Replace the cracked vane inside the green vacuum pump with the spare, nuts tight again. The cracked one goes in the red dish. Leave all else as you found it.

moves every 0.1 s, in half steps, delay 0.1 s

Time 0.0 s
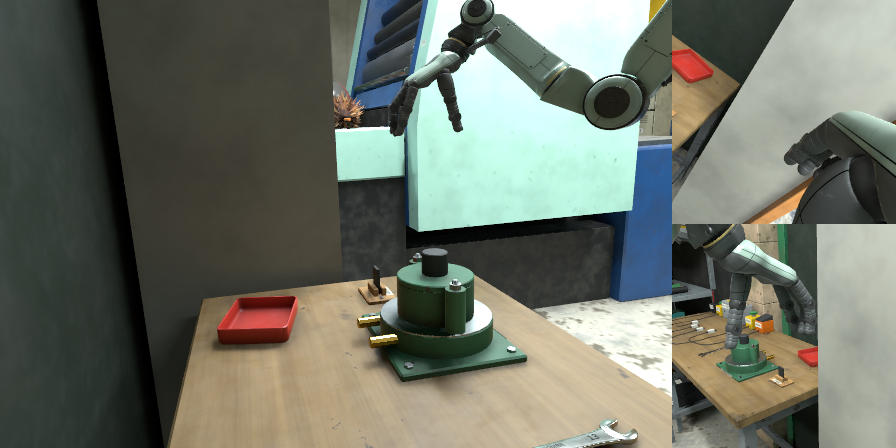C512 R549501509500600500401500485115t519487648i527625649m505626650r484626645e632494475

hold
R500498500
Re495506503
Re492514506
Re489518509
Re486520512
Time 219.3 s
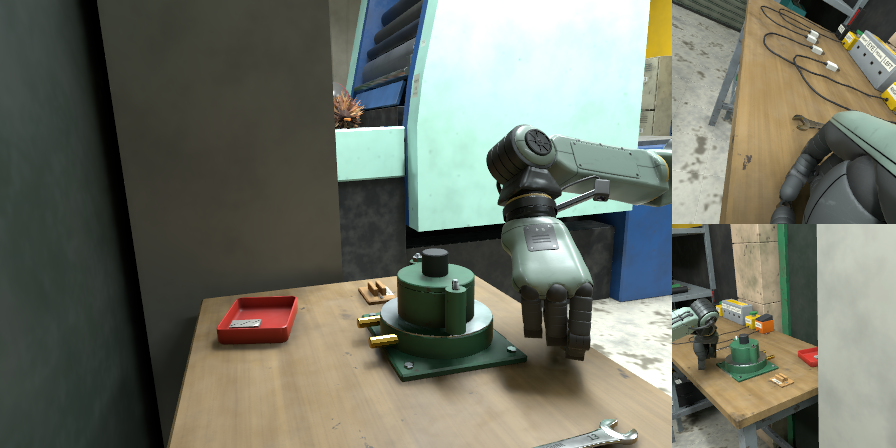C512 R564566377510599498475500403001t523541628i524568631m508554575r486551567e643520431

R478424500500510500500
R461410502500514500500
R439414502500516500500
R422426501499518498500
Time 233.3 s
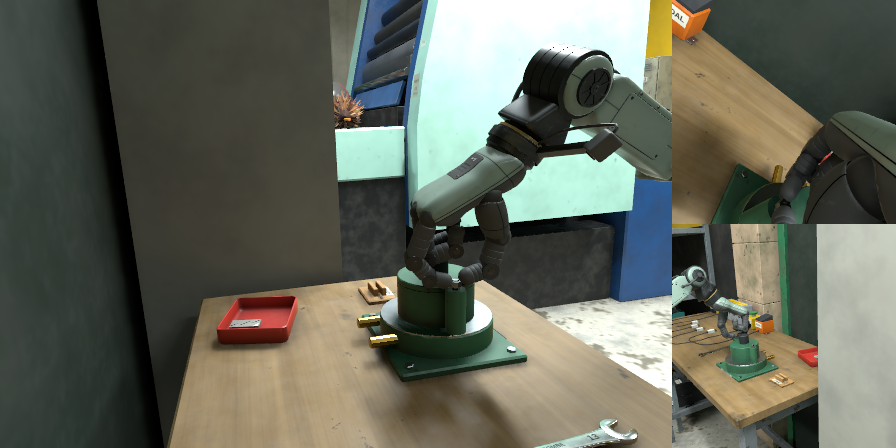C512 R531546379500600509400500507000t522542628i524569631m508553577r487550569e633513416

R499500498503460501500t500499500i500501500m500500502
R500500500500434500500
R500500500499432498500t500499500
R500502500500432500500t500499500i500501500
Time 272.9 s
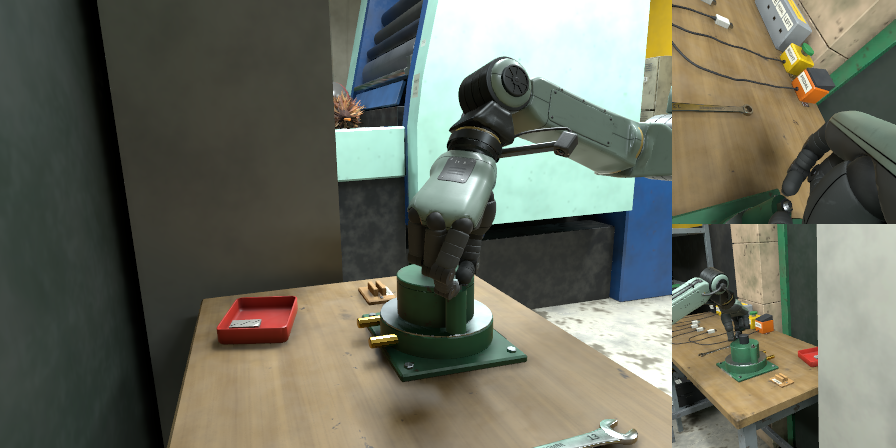C512 R530547378491599506449500414009t523536628i524575631m508553580r487550571e627512426

R500498500m499500507r500499507
Rm499500506r500500505
hold
R500500500t500502500i501496500m500499503r500500503
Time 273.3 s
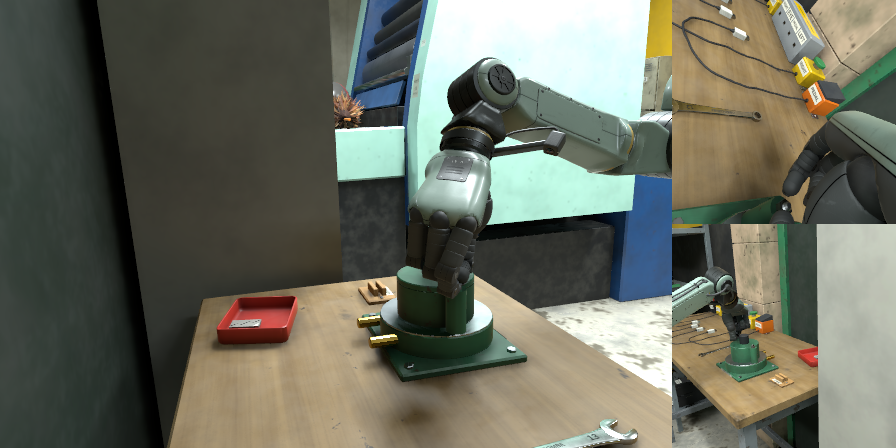C512 R530547378491599505451500413007t522538628i524575631m508553587r487549578e626512426

R500502500t500503500i501495500m500500502
Rt500503500i501495500r500500501
Rt500503500i500495500
R500502500t500498500i500495500
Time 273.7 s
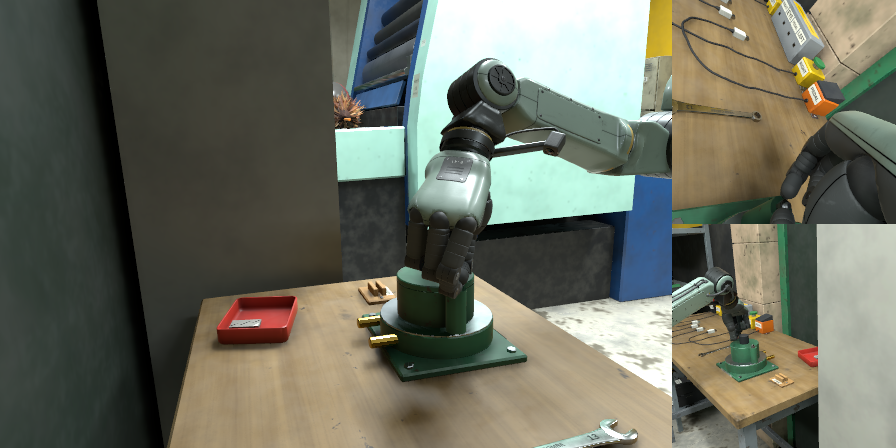C512 R530547378491599505451500413002t522540629i524570631m508553589r487549580e626512426

Ri500495500
R501504502500516500500i501494500
R499504503502544499500i501494499
R501504504502562499500t500503500i500497499
R503504505500568500500t501507498i501495497m500500498r500500498
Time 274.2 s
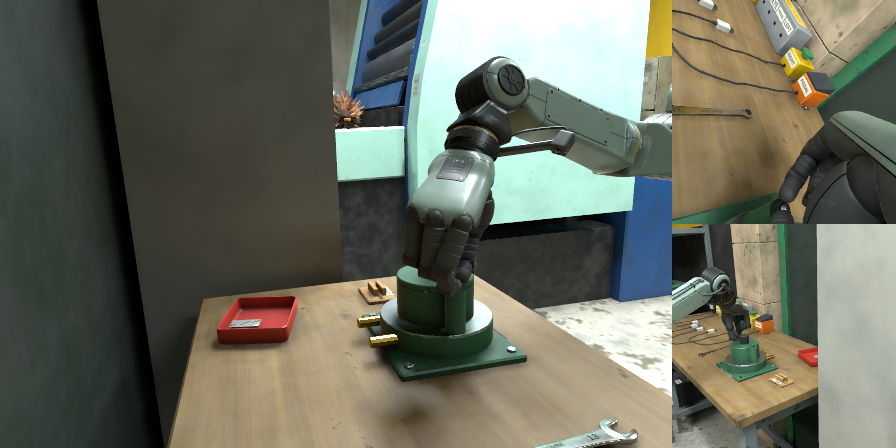C512 R530547378493599507433500425003t522538628i525567631m508553589r487549580e630514425

R503504505501568502500m500500496r500500497
R501504504501566502500t501507498i502492496r500500496
R501504504502566499500i501491495m500500496r500500497
R502506503502568499500t501508497i501491495r500501497
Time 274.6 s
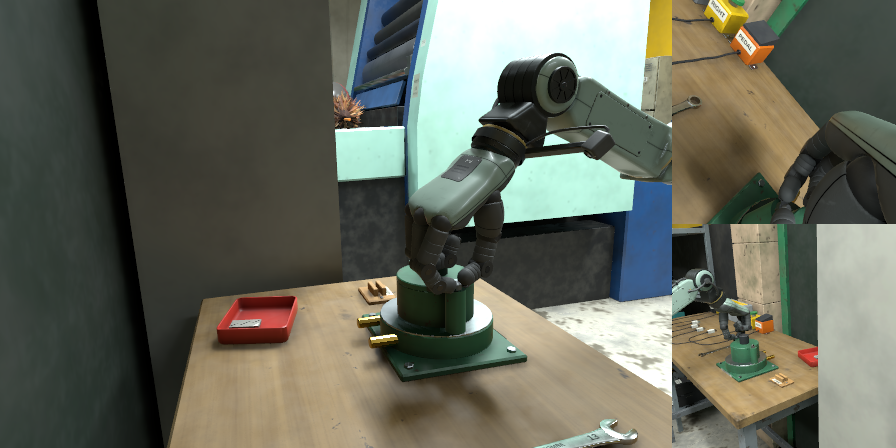C512 R530547378497600509405500467001t522540629i525568631m508553586r487549576e634515420

R502506503501570502500i501490495
R504506502501572502500t502509496i502490495m500500499
R503506501502574499500
R503504501502558499500
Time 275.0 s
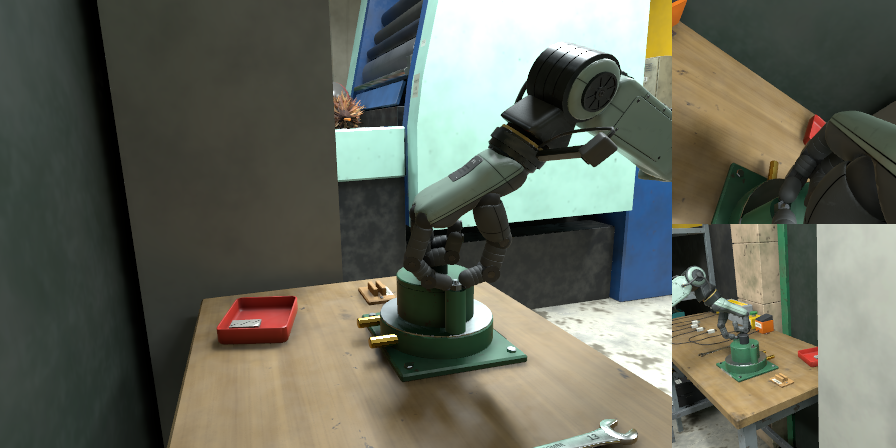C512 R530547379502600509402500521000t521540629i525567631m508553584r487550574e631511413

R503504501502528499500t503510495i502490494m500500498r500500498
hold
Rt503512495i502489494
hold
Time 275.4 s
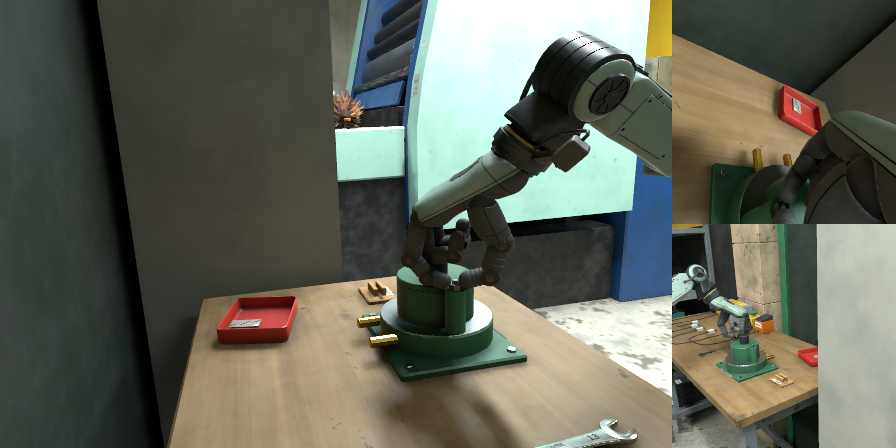C512 R530547379504599509408500539000t521540628i525567631m508553582r487550572e629509410

Rt502506497i501494497
Rt500500499i500499500
R502502499t500499500i500501500
Rt500499500
R502502499500484500500t500498500i500502500
R502502499500452500500t500498500
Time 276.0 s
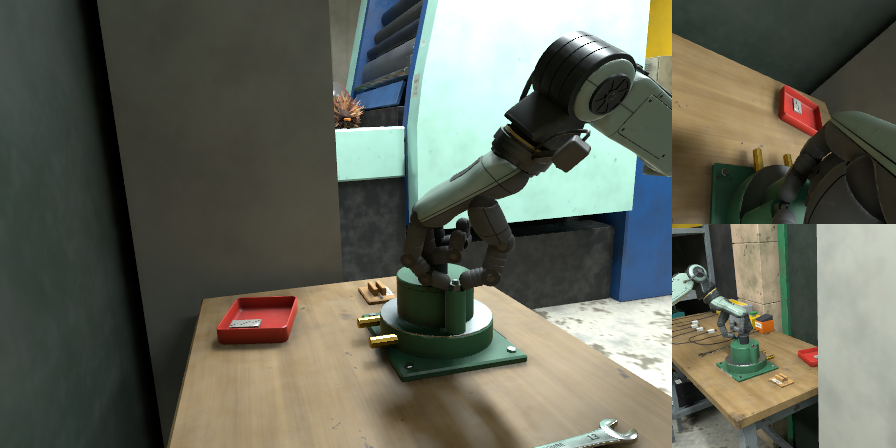C512 R531547379504599510406500535002t521539628i525569631m508553582r487550572e629510411

R500502500500432500500t500495500i499505500m500500501r500500501
R501500502500430500500t501497500i499508499m500500504r500499504
R500500500498432501500i498509500m500500506r500499505
R499500498498432501500t501501500i499504500m500500506r500499505
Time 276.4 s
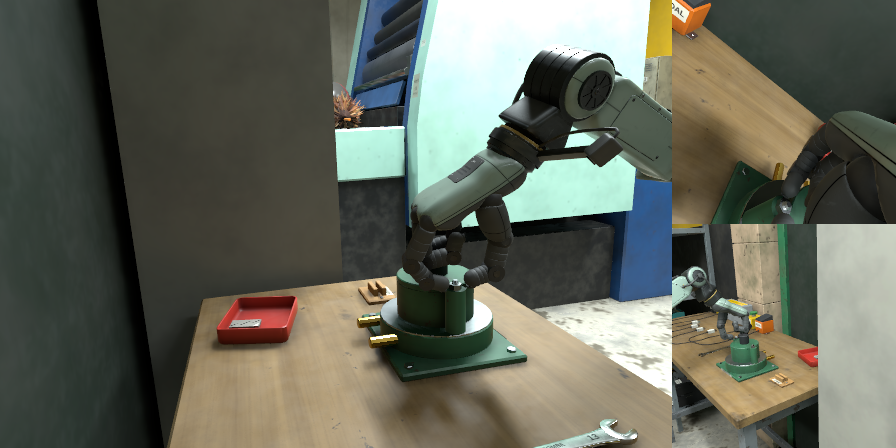C512 R530547379499599511401500483010t522536628i524576630m508553585r487549576e634514419

R499500498498434501500i500499500
R497498499498434501500m500500502r500500502
R498498501499434498500i500499500r500500502
R498500501497456499500t500504500i500497500m500500501
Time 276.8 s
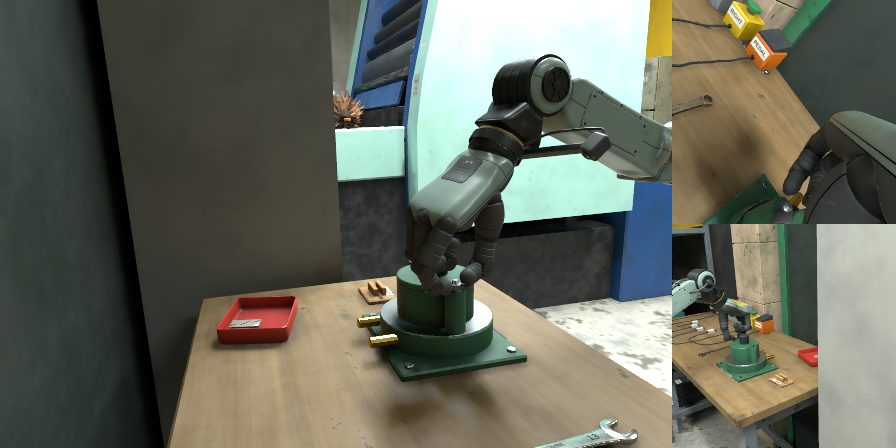C512 R530547378494599509418500442008t522537628i524576630m508553589r487548579e633515423

Ri500495500
R502502499500498500500
Ri500495500
Ri500498500
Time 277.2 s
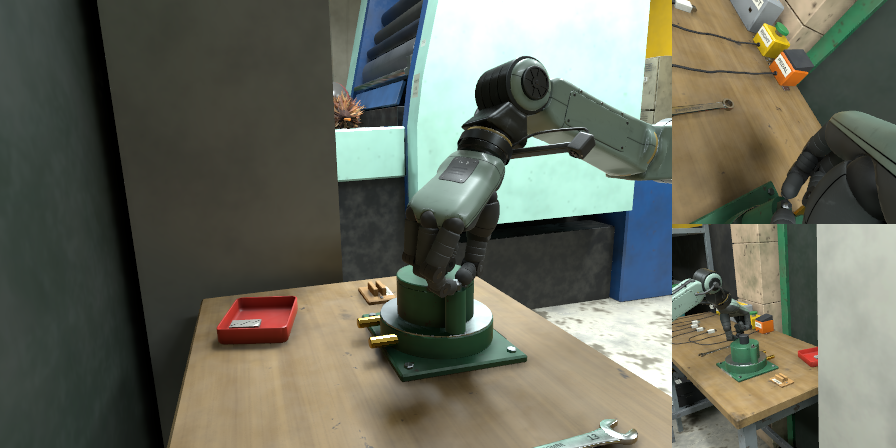C512 R530547378492599508427500432003t522540628i524572631m508552589r487548580e631514425

R498502501499502498500t500502501i500500499
R499502503499522498500t501501499i501496498m500500499r500500499
R501500502500548500500t501508496i502490495m500500497r500500497
R500502500501564502500t502515491i503483490m500500496r500500496
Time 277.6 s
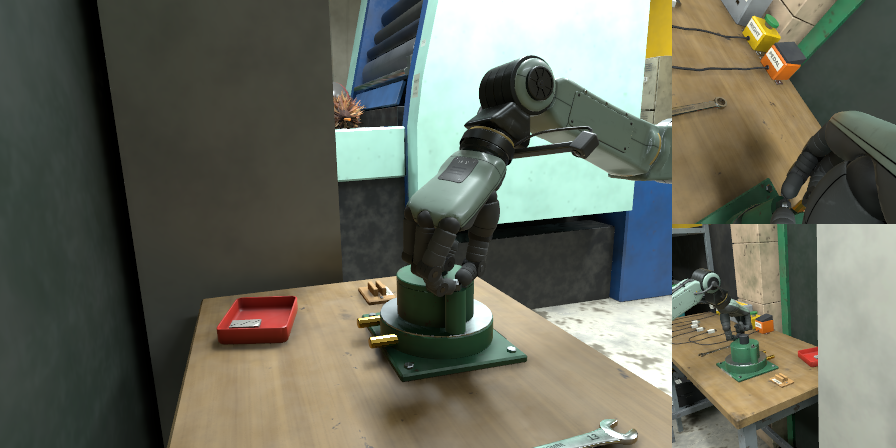C512 R530547379494600508419500441002t522541628i524572631m508552589r487548580e632514424

R501502502501568502500t502517491i504481489m500500496r500500496
R501500502500568500500t503519490i504481489m500500496r500500496
R501500502502570499500i504482490m500500496r500500497
R501502502502572499500t504519490m500500496r500500497
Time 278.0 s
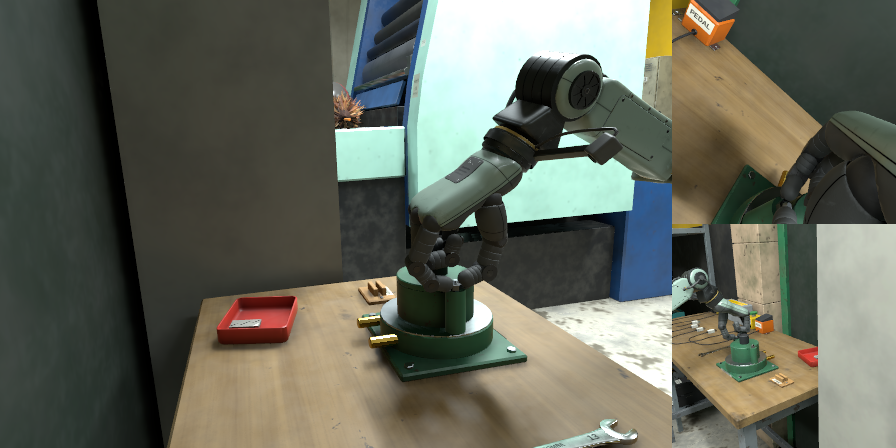C512 R530547379500600510400500496000t521542628i524569630m508553583r487548574e634514417

R501502502500574500500t504517491i503483491m500500496r500501497
R501502502500564500500t505519489i504482489m500500496r500501497
R500502500503536501500m500500497r500501497
Ri502482489m500501497r500501497
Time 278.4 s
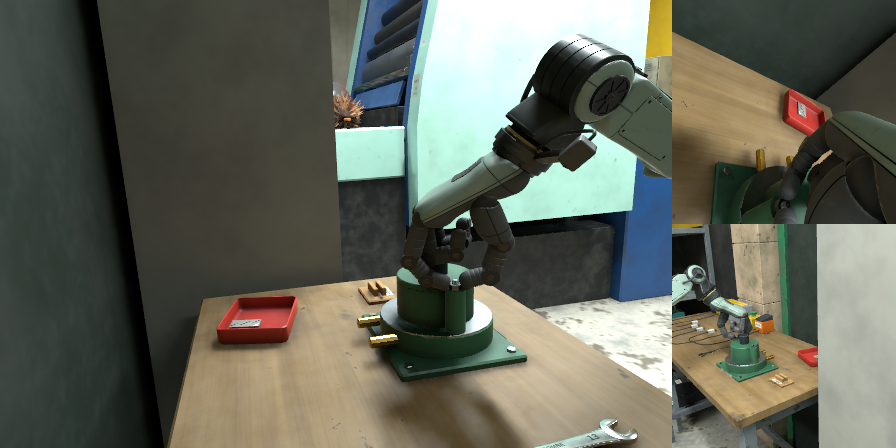C512 R531547379503600509408499539000t519542628i525569630m508553578r487549570e629510411

hold
hold
R499502498499500498500t504513493i502488493r500501499
R499500498t501503499i500497499r500500501
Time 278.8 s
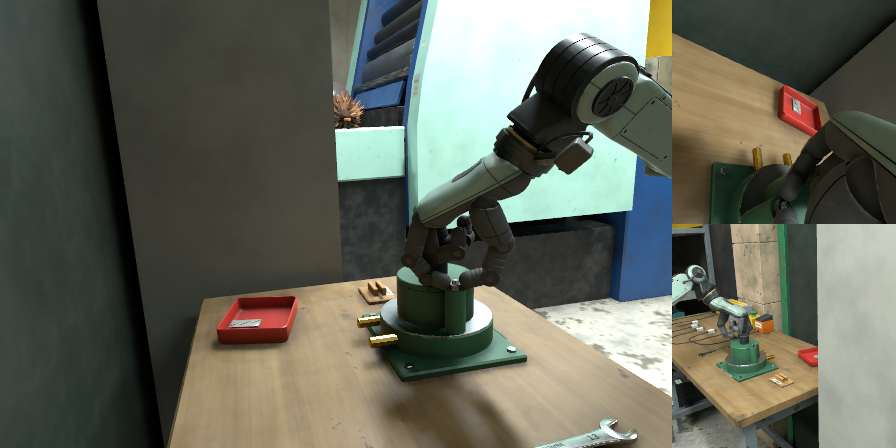C512 R531547379504599510408499539001t519542628i525569630m508554576r487550568e629510410

Rt500499500i500501500m500500501
hold
R500498500t500498500i500502500
R500494500t501500500i500501500
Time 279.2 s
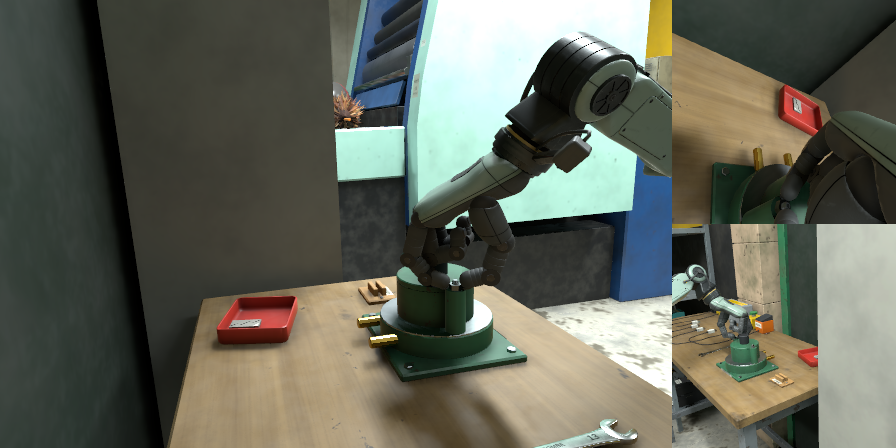C512 R531547379504599509408500539002t519540628i524570630m508554577r487550569e629509410

R500472500500498500500t501498500i500503500
R503446501500496500500t501495500i499506500m500499506r500499505
R514432503498492501500t502491501i499509500m500498509r500499507
R525430505496488501500t502489501i499511500m500499509r500499507
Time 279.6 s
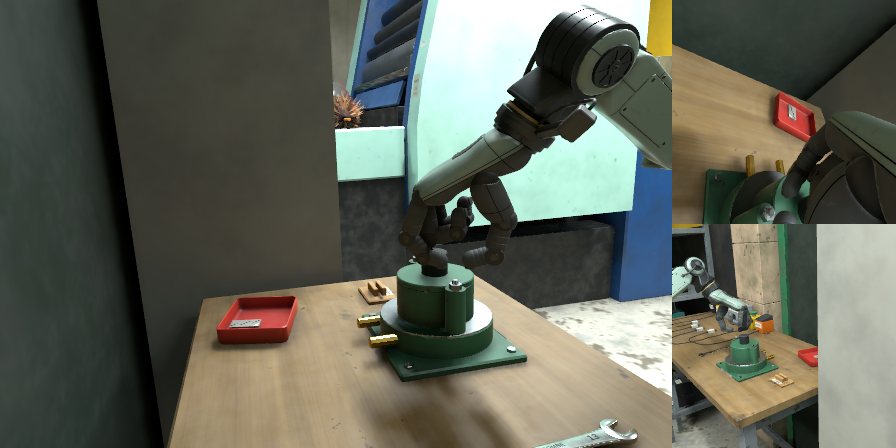C512 R532537379503600509407500536009t520536628i524576630m508552582r487549573e629509410

R535440510494484502500t502491500i499510500m500500506r500499506
R544452512494484502500m500501504
R551464512494484499500i499503500
R557472513494484499500r500500501
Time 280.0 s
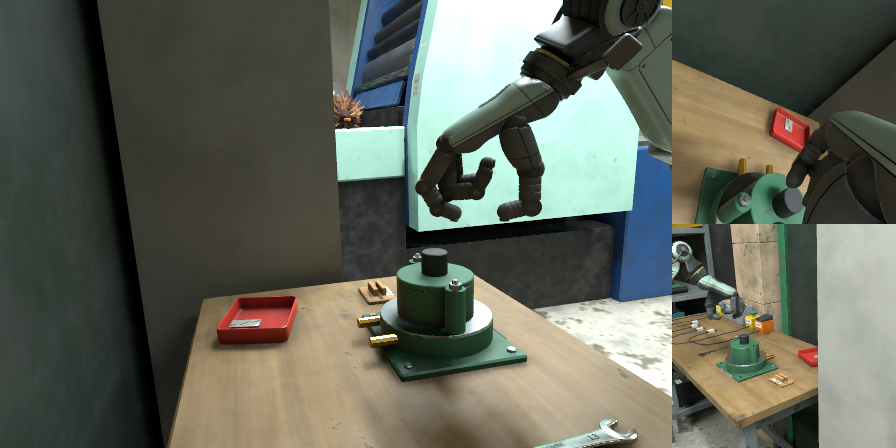C512 R541525381501600504403500525023t522527628i523586630m508553589r487548579e634513414

R563476516496486501500
R565478515496486501500
R557482513496488501500
R544486509497492499500
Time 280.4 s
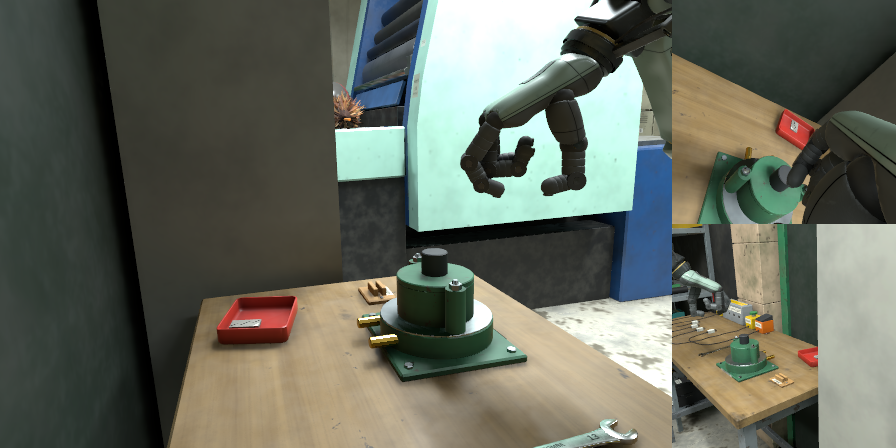C512 R553521383499600501401499515023t522527628i522586630m508553589r487548580e641517418

R525492505
hold
hold
hold
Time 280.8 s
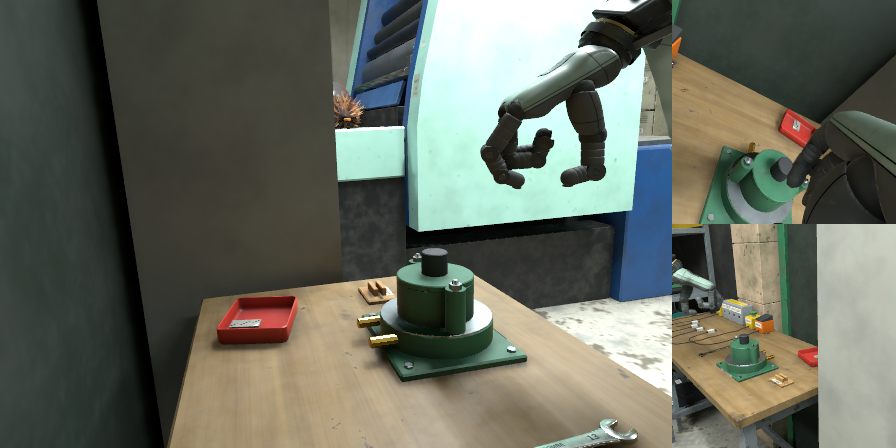C512 R558519384499600500401499513023t522527628i522586630m508553589r487548580e644518420

hold
hold
hold
hold
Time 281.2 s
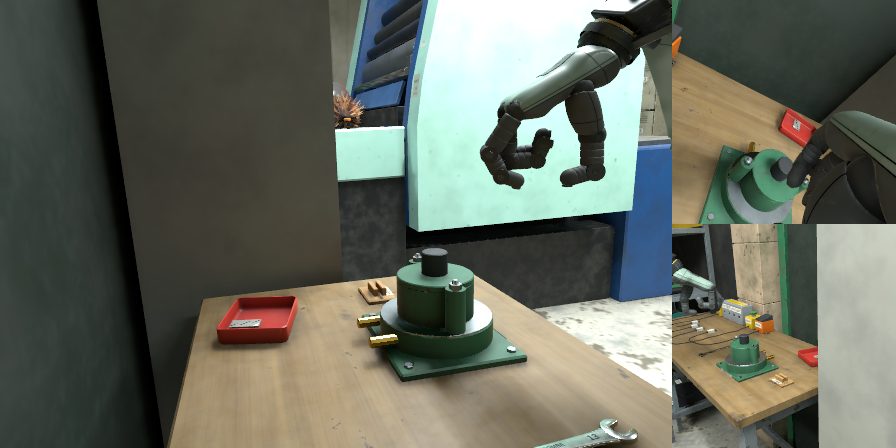C512 R558519384500600500401499513023t522527628i522586630m508553589r487548580e644518420

hold
hold
hold
hold
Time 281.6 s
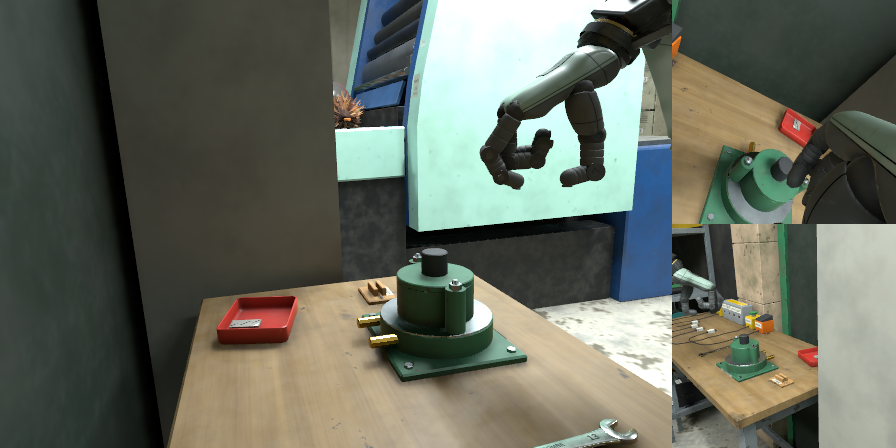C512 R558519384500600500401500513023t522527628i522586630m508553589r487548580e644518420

done
